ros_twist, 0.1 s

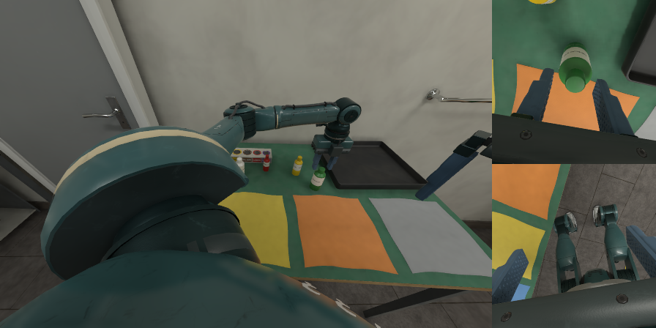R 352 15 349, 0 0 -100, 0 -100 0, 110. L 538 324 117, -1 0 -100, 87 -49 -1, 45. Base. Head 60 41. Camera 71 73 520, 37 65 -66, 87 -50 0

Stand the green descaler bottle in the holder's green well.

right_twist: {linear: {x: 0.000, y: 0.000, z: 0.000}, angular: {x: 0.00, y: 0.00, z: 0.00}}
right_gripper: {position: 0.110}
left_twist: {linear: {x: -0.007, y: 0.002, z: -0.047}, angular: {x: 0.00, y: 0.00, z: 0.00}}
left_gripper: {position: 0.045}
cmd_vel: {linear: {x: 0.000, y: 0.000}, angular: {z: 0.00}}
head: {pan: 0.00, tilt: 0.00}
